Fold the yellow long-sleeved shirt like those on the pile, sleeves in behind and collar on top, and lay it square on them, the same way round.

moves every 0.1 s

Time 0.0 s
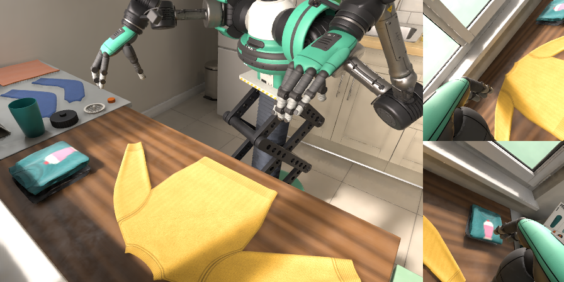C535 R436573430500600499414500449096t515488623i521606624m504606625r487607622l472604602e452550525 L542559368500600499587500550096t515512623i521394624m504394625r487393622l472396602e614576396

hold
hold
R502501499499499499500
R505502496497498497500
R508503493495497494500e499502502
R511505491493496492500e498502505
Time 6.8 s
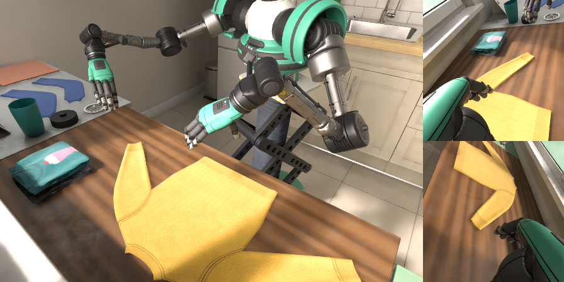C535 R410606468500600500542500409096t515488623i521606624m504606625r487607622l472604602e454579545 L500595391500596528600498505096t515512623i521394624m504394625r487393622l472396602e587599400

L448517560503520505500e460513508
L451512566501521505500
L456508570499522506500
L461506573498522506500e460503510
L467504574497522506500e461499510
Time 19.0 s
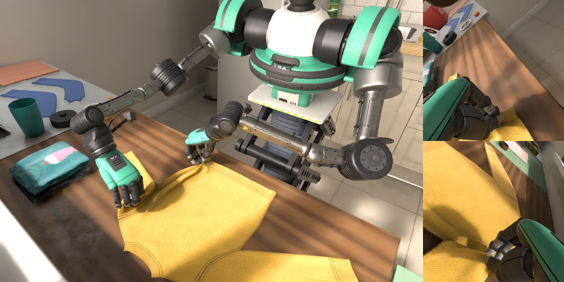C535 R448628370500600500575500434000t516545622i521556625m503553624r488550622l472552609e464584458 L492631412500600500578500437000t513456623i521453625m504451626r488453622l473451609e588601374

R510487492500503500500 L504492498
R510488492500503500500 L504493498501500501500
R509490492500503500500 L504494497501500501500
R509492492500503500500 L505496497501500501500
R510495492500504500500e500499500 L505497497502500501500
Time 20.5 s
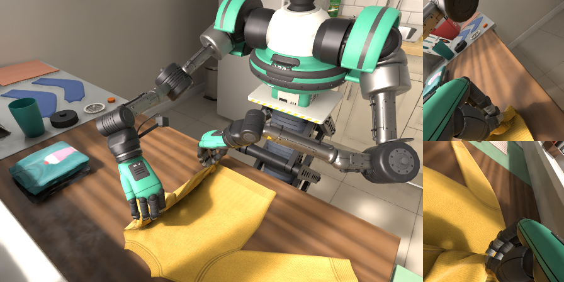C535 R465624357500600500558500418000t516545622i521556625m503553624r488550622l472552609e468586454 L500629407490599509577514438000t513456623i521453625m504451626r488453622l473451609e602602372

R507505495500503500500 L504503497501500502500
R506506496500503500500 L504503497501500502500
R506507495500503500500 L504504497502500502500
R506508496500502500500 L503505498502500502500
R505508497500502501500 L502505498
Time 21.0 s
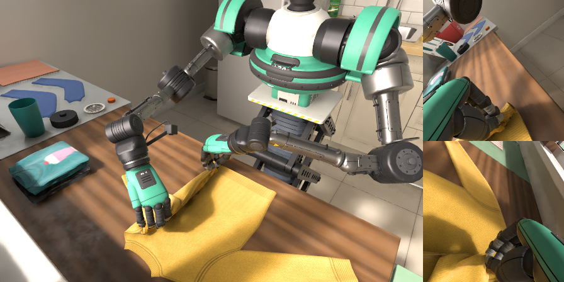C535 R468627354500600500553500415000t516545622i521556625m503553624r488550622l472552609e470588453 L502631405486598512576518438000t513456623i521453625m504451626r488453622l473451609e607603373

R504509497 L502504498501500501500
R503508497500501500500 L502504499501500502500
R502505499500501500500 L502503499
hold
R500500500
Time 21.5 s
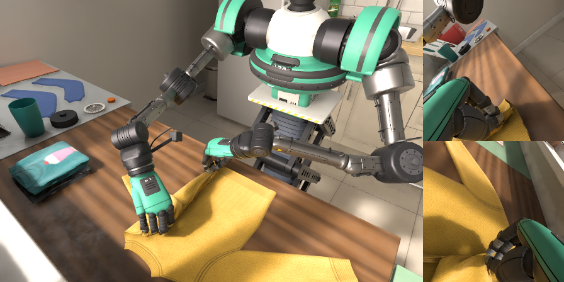C535 R470631353500600500552500414000t516545622i521556625m503553624r488550622l472552609e472589453 L503632404484598513576521438000t513456623i521453625m504451626r488453622l473451609e609603374

L500500501
hold
hold
R500501500t502521490i499484494m501495498r500501500 L500501500t505475488i498514493m500509495r500499500l500499501
R500503500t500510496i500491496m501499499r500504500l500503500 L501501500t504485494i499505498m500504497r500497500l499497501
R501503500t499497501i500498499m501502501r500507500l500505500 L501501500t503503500i500494500m500495499r500491500l499493500
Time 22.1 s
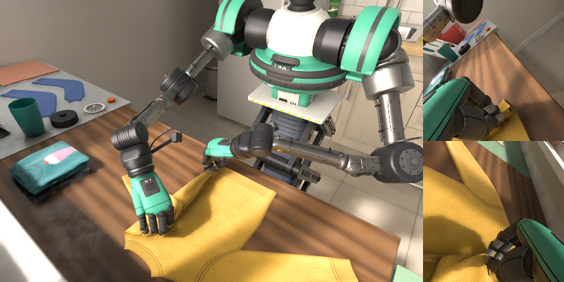C535 R470632353500600500552500414000t516544622i521556625m504554624r488551622l472553609e472589453 L503633404484598513576521438000t512455623i521452625m503450626r488452622l472450610e609604374

Rt499491502i500502500m500504501r500507500l500505500 L501501499t503504501i500496500m501498499r500495500l500495500
R501500499t498488502i500503500m500506501r500507500l500506500 L501501499t503510502i500496499m500492500r500493500l500494500
R501500499i500503500r500504500l500505500 L502500499t502506501i500496500m500496500r500497500l500496500
R501500498t500494500i500505500m500505500r500505500l500507500 L502499499t501508501i500491501m500492500r500492500l499492500
R501499498t500498500i500503500m500502500r500503500l500504500 L502499499t500502500i500495501m500498500r500497500l500496500
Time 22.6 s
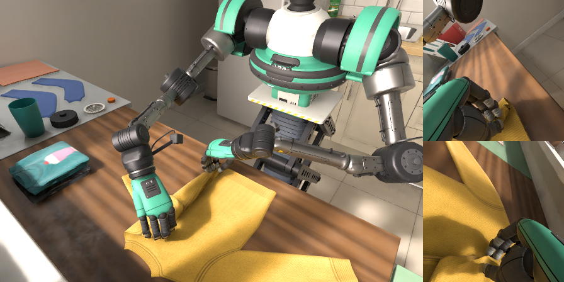C535 R470632352500600500552500414013t515532624i521560625m504561625r488561622l472562609e472589452 L504633404484598513576521438006t515464624i521444625m504442625r488442622l472441609e610603374

R501498498t500496500i500505500m500505500r500505500l500506500 L502499498t500507500i500492500m500494500r500493500l500493500
R501499498t500498500i500503500m500503500r500503500l500503500 L502499498t500502500i500498500m500498500r500498500l501498500
R501499498t500495500i500505500m500505500r500505500l500505500 L503498498t500507500i500493500m500493500r500494500l501493500
R501497498t500497500i500502500m500502500r500502500l500502500 L503498498t500502500i500498500m500498500r500498500l500498500
R501494499t500495500i500504500m500504500r500505500l500505500 L502496498500499499500t500507500i500493500m500493500r500493500l500493500
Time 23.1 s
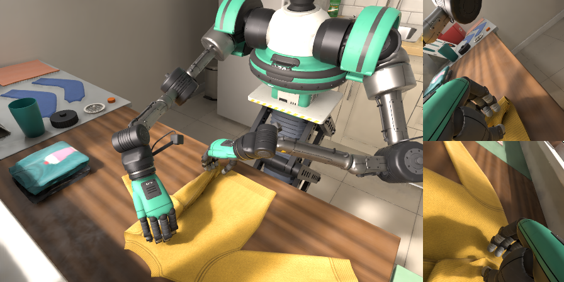C535 R471631351500600500552500414025t515527624i521567625m504567625r488567622l472569609e473588451 L505632403484598513576521438021t515471624i521435625m504435625r488435622l472433609e611603373

R500491501t500497500i500502500m500502500r500502500l500502500 L502492498t500502500i500498500m500498500r500498500l500498500
R500486501t500495500i500505500m500504500r500504500l500504500 L502487498499498499500t500507500i500494500m500494500r500494500l500494500
R500482501t500498500i500503500l500502500 L502483499499497498500t500502500i500499500m500499500r500498500l500498500
R500480502t500496500i500504500m500504500r500504500l500504500 L503481499499497498500t500506500i500495500m500495500r500495500l500495500
R500480502 L503481498498497498500t500502500i500498500m500498500r500498500l500498500
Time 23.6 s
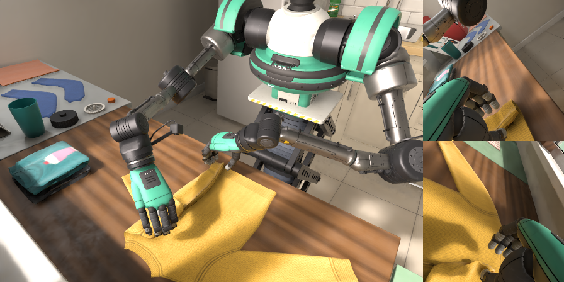C535 R471624351499600500552500414035t515522624i521572625m504572625r488572622l472574609e471587452 L506625402486598511579518441033t515477624i521430625m504429625r488429622l472427610e611601371

R500482503t500496500i500503500m500503500r500503500l500504500 L503482497498496498500t500504500i500495500m500495500r500496500l500496500
R499485503r500502500 L504483496498496497500t500502500i500498500m500498500r500498500l500498500
R498489504t500497500i500503500m500503500r500503500l500503500 L506486495499497497500t500503500i500497500m500497500r500497500l500497500
R497492507 L507488494499497498500
R495494510t501497500i500503500m500503500r500503500l500502500 L509490491499496498500t501503500i500498500m500498500r500498500l500498500
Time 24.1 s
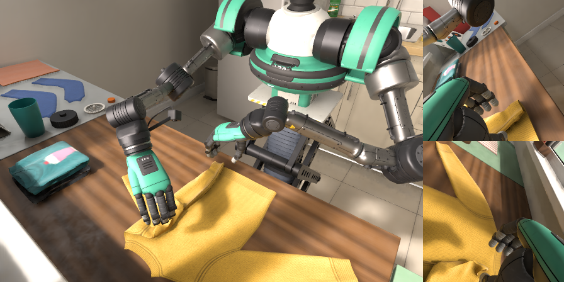C535 R470616354499600500552500414043t514518624i521576625m504576625r488577622l472579609e469585453 L509617399490599507583512446042t514481624i521424625m504424625r488424622l472422610e611597368

R493494514l500502500 L511490488499496498500i500498500m500498500r500498500l500498500
R491493518t500497500i500502500m500502500r500502500l500502500 L514490485498496498500t500502500
R488494521i500502500m500502500r500502500l500502500 L516490483498496497500t500502500i500498500m500498500r500498500l500498500
R486495524t500498500i500502500m500502500r500502500l500502500e487502522 L517491480499495497500
R484495527500500499500t500498500i500502500m500502500r500503500l500502500 L518491478499495498500
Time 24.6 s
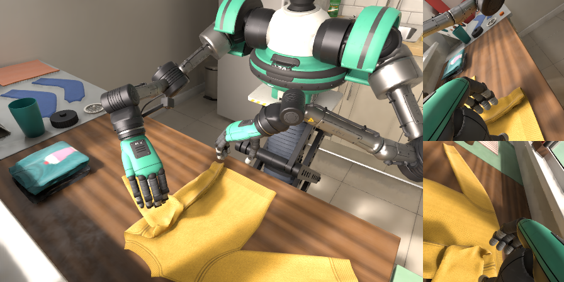C535 R464613364499600500552500414050t515514624i521579625m504579625r488580622l472582610e464587462 L517612390493600503588508454048t515484624i521422625m504422625r487421622l472419610e619592366

R482496530m500502500 L521492476499495497500t500501500
R481497532t500498500i500502500m500502500r500502500l500502500 L523493474499495497500r500499500l500499500
R480497534 L524494472499495497500
R479497536t500498500i500502500m500502500r500502500l501502500 L525494471499495497500
R477498538r500501500 L526495469499494497500
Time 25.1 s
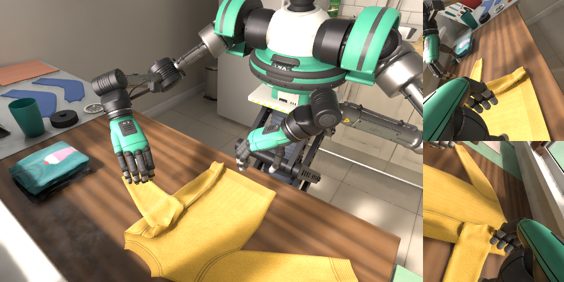C535 R455612380500600499552499414055t515512624i521582625m504582625r488582622l472585610e458589478 L528608377497600501592503461049t515485624i521422625m504421625r487420622l472419610e632584365

R478499537 L525496470499494497500
R486499523 L516498482
L506499494
R500501500
hold
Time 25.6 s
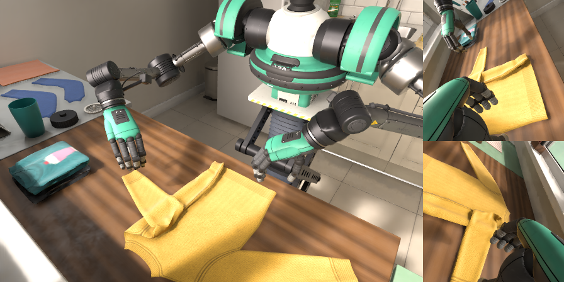C535 R447611392500600500552500414057t515511624i521583625m504583625r488583622l473586610e456589487 L537606368500600500594500467049t515485624i521422625m504421625r487420622l472418610e640578366

R500501501t500502500i500498500m500498500r500498500l500499500
R497510505500497500500t500505500m500499500l500497500
R493520509500493500500t500503500i500498500m500498500r500498500l500499500
R492523510500492500500t500503500i500498500r500497500l500497500
R492523510500493500500t501508500i499495500m500497500r500496500l500496500
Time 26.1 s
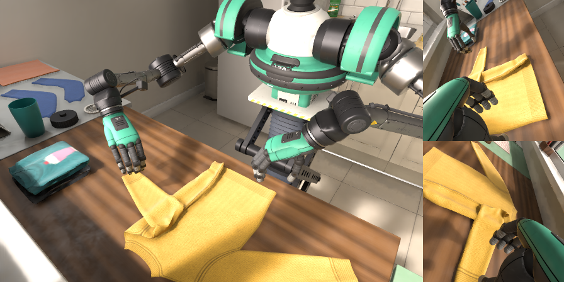C535 R445618395500600500558500419051t515515624i521580625m504581625r488581622l473583610e457590488 L537606368500600500594500467049t515485624i521422625m504421625r487420622l472418610e639578366

R493521509500494500500t500502500i500497500m500496500l500497500
R495518507500494500500t500505500i500497500m500497500r500498500l500498500
R497516505500496500500t499499500i500499500m500498500l500500499
R498514503500498500500t500502500i500498500r500499500l500498500
R499512502t500498500i500499500m500498500r500499500
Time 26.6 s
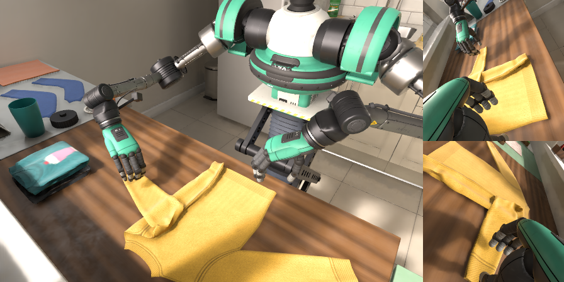C535 R442628398500600500565500424042t515519624i521576625m504577625r488577622l473579609e458592489 L537606368500600500594500467049t515485624i521422625m504421625r487420622l472418610e639578366

R500511501t500499500m500499500r500499500
R500510500m500499500
R500509500r500499500
R500507500
R500506500
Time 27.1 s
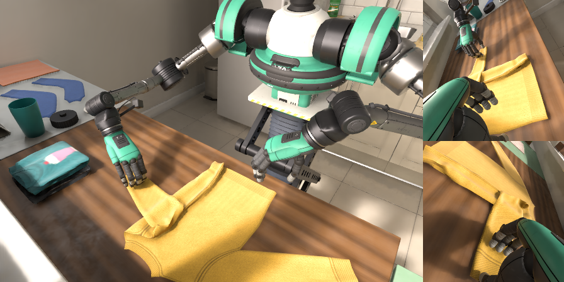C535 R442634398500600500565500424042t515518624i521575625m504576625r488576622l473578610e459594489 L537606368500600500594500467049t515485624i521422625m504421625r487420622l472418610e639578366

R500505500
R500504500
hold
hold
hold
Rt500501500r500496500l500496500
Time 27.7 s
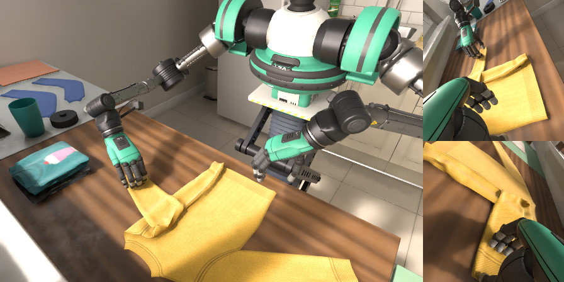C535 R442635398500600500565500424042t515518624i521575625m504575625r488576622l473578610e459594489 L537606368500600500594500467049t515485624i521422625m504421625r487420622l472418610e639578366

Rt500508499i500496500m500498500r500494500l500494500
Rt501516497i500492499m500496499
Rt501520496i500490498m500495499
Rt502520495i500489498m500493499r500497500l500497500
Rt501511498r500496500l500496500
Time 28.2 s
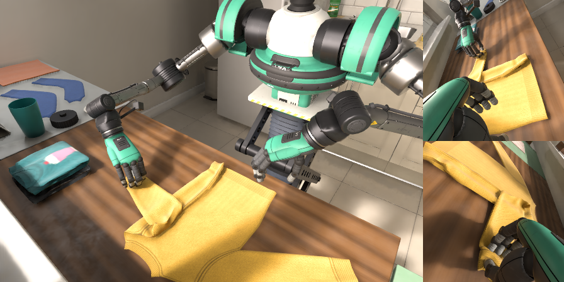C535 R442635398500600499565499424010t517541620i521563623m504568624r488569622l473571610e459594489 L537606368500600500594500467049t515485624i521422625m504421625r487420622l472418610e639578366

Ri500494499m500495500r500495500l500495500
Rt499499501i500497500m500496500r500495500l500494500
Rr500495500
Rt499497502m500498501r500496500l500496500
Rt500500501i500498500m500498500r500497500
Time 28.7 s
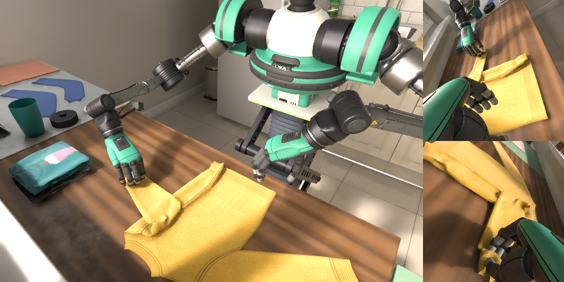C535 R442635398500600499565499424006t516540621i521559623m504562624r488561622l473563610e459594489 L537606368500600500594500467049t515485624i521422625m504421625r487420622l472418610e639578366

Rm500498500l500498500
Rt501508497i500495499m500496500r500498500l500497500
Rr500498500
Rt501513495i499492498m500495499r500498500
Rr500498500l500498500
Rt502517492i499488496m500496498r500498500
